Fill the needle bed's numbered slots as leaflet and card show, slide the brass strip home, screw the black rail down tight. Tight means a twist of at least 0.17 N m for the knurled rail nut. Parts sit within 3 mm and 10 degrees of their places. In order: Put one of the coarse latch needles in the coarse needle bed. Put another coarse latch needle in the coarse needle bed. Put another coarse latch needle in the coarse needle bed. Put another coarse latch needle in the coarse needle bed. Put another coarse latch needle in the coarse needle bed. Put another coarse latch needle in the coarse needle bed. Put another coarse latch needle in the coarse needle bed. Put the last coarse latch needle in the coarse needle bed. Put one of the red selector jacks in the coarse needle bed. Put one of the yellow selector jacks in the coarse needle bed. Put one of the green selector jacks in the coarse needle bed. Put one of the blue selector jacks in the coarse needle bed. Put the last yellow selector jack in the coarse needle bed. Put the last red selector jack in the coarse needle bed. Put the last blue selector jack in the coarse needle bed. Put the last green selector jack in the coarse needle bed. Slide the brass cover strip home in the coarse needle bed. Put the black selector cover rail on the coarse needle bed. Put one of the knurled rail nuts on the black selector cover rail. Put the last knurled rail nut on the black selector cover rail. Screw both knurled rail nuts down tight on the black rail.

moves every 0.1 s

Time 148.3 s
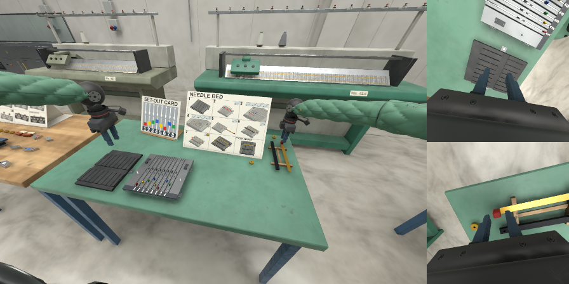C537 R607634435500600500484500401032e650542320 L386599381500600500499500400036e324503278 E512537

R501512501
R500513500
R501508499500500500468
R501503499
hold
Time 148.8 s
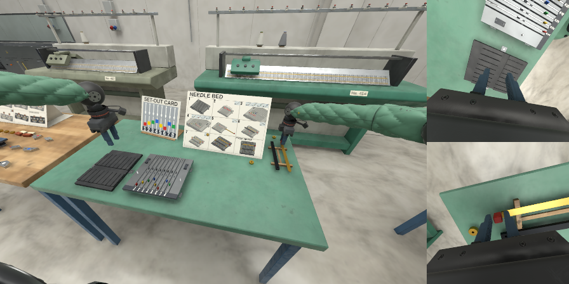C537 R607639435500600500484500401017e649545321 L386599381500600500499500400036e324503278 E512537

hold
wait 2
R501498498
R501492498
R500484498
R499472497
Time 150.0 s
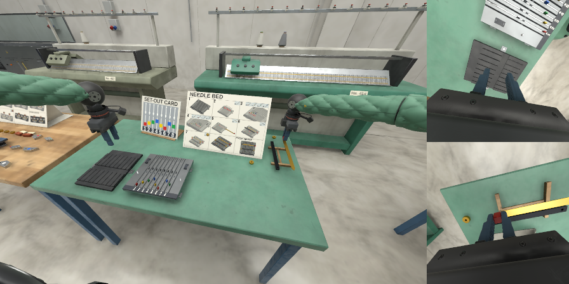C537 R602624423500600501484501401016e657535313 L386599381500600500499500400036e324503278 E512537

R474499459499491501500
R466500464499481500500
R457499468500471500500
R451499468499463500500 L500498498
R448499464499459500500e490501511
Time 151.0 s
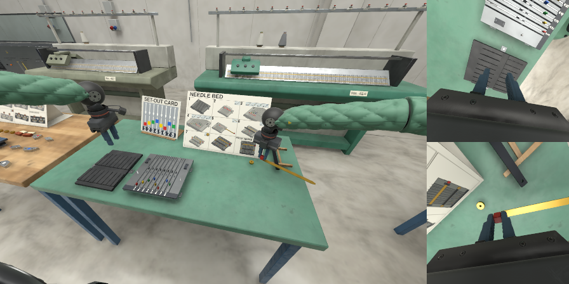C537 R558624382500600501583500444016e658531312 L386599381500600500499500400036e324503278 E512537

R462499447499459500500e490499510
R466499447499459500500e491499509
R471499448499459501500e493501507
R476498452499461501500e493502507
R487498470500476500500e496501505
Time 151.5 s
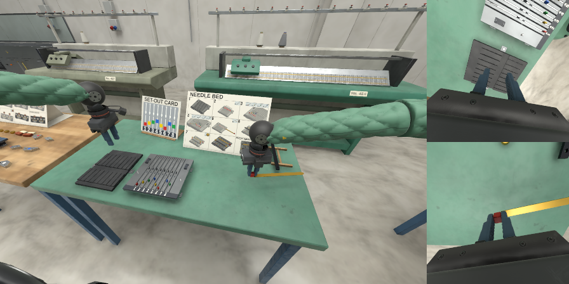C537 R541624355500600500599500515016e655530315 L387599381500600500499500400036e324503278 E512537

R496499488500491500500
hold
hold
hold
hold
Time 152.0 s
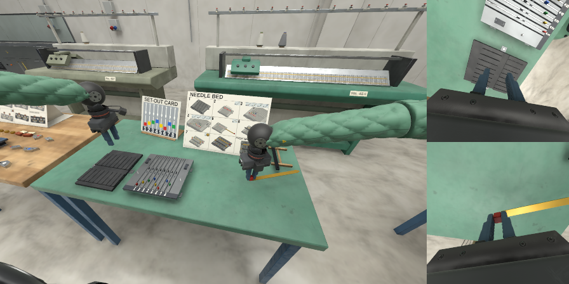C537 R540624352500600500597500522016e654530315 L386599381500600500499500400036e324503278 E512537

R496498482500484500500
R491498466500467500500
R492499461500459500500e498498502
R497499466500459500500
R502499473500459500500
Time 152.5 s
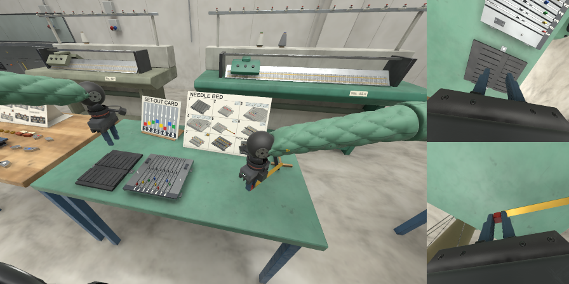C537 R538624339500600500573500568016e655529315 L387599381500600500499500400036e324503278 E512537

R506499478500459500500e506501495
R510499485500459500500e507499493
R513498490500459500500e508499491
R514498496500459500500e510500490
R515498502500459500500e508500491
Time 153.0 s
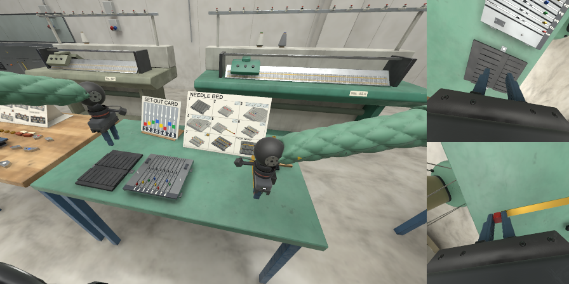C537 R542624332500600500507500600016e660529310 L386599382500600500499500400036e324503279 E512537

R515499510500459500500e506500493
R514499515500459500500e504501495
R511499521500459500500e501501499
R509499526501460500500e498501502
R505498531501459500500e493503508
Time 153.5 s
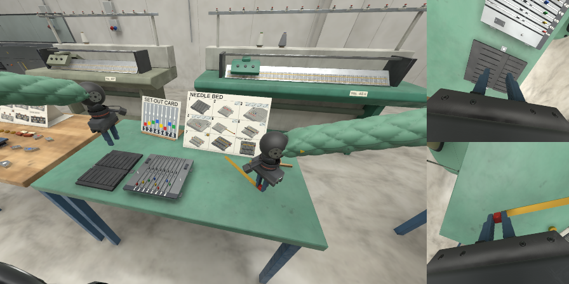C537 R548624342500600500438500578016e662528307 L386599382500600500499500400036e324503279 E512537

R502498535501459500500e490504512
R496498539501459500500e484502518
R490499539501461500500e478503523
R477499531500473500500e472503529
R465499520500486500500e466504533
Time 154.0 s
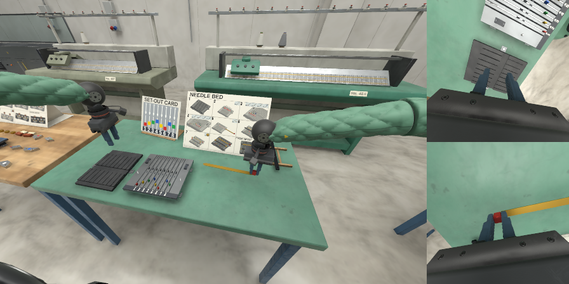C537 R543624361500600500403500523016e654529315 L386600382500600500499500400036e324503279 E512537

R460501513501495500500e464504533
R465504508e467506528
R477509504
R489513501
R497512499
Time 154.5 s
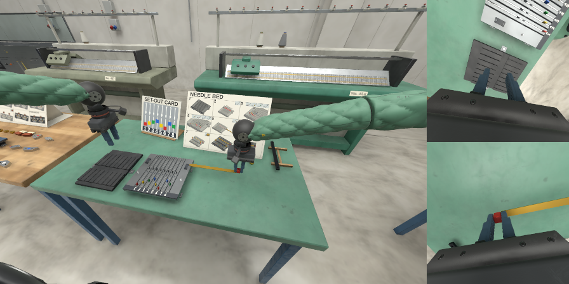C537 R529628365501600500402501518016e642531326 L387599381500600500499500400036e325503278 E512537

R500508499
hold
hold
hold
hold
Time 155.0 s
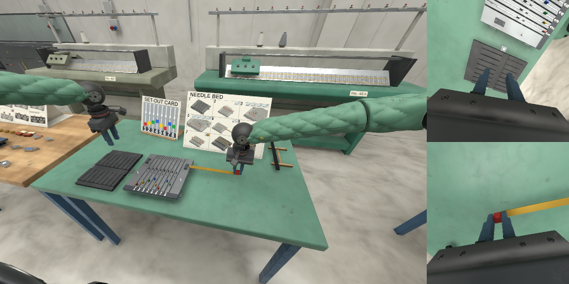C537 R528631365500600500402500519016e641532327 L387599381500600500499500400036e324503278 E512537

hold
R501500498500499501500
R500502498
R499503499
R498501500
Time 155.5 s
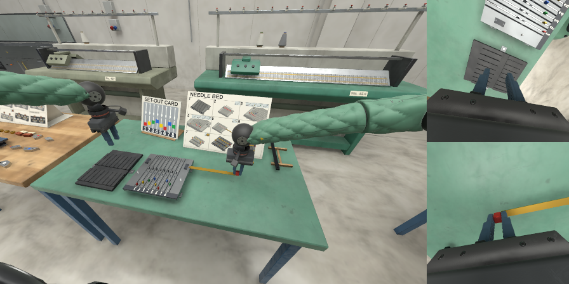C537 R528632365500600500402500518016e641533327 L387599381500600500499500400036e324503278 E512537

R497500500
R496499499500500500500
R496499499
R496498500
R495498500
